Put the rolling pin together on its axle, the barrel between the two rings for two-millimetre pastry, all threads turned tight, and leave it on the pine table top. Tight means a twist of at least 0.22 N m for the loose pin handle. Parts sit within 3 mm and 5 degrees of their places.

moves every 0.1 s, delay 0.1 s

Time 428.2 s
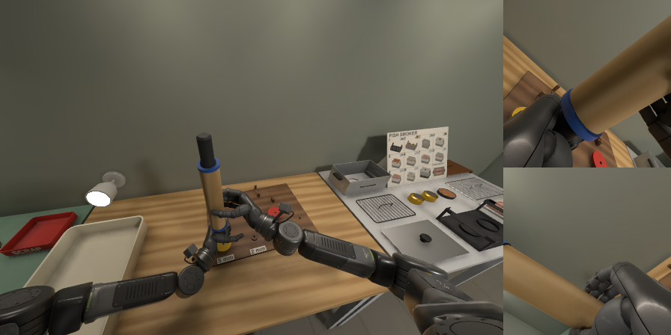C537 R475595334401488490490497599044t515516624i521575625m504575625r487575622l473574610e597612290 L487631343586504550550496414013t487492619i520464571m506465570r491469566l480470563e396600267 E485536

Rt503532491i499483496m500488497r501494499l500499500
hold
Rr500495499
Rt502532491
hold
L500499499500500500500t499499500i500500498m500499498r500499498l501499498
Lt499500500i500500499m500500499r500500499l500500499
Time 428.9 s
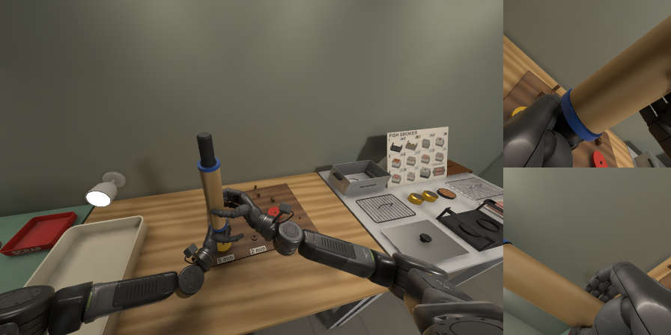C537 R475595334401488490490497599043t515517624i521575625m503575625r487575622l473574610e597612290 L487631343586504550550496414013t487492619i520464571m506465570r491469566l480470563e396599267 E485536

Lt500501500i500499500m500499500r500499500l500500501
Lt500502500i500499500m500499500r500499500l499499500
Lt500503500i500499500m500498500r499498500l499499500
Lt500504500i500499500m500498500r499498500l500499500
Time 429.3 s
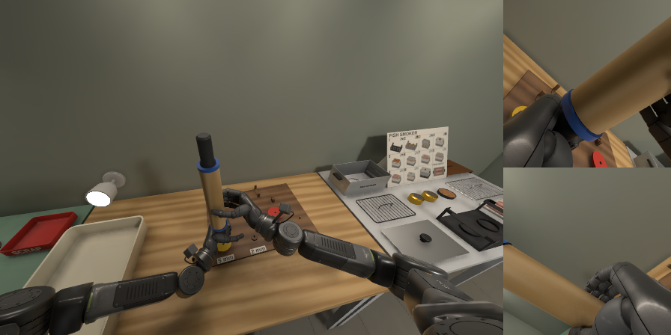C537 R475595334401488490490497599043t515517624i521575625m503575625r487575622l472575610e597612290 L487631343586504550550496414014t487493619i520464572m506464572r491469567l479470565e396600267 E485536

Lt509509503i501488533m499485531r498485532l499488527
Lt517512504i502460552m498453549r497452551l496457544
Lt517512503i501445547m499444545r495439547l491437536
L500500499500500500500t519511501i500449521m499453522r498449524l494445514
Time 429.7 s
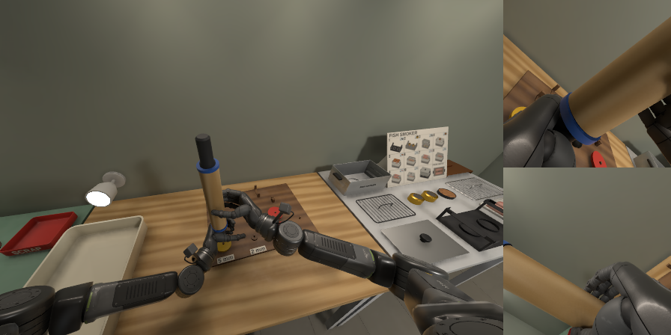C537 R475596334401488490490497599043t514517624i520575625m503575625r487575622l472575610e597612290 L487631344586504550550496414049t498504622i521442617m505439614r488443611l471449603e396600267 E485536

Lt514508500i499468502m500472505r501472505l501467496
Lt510506499i500487499r502487500l502485494
Lt510503499i500492498m500490500r501489498l501491496
Li500496498m500494500
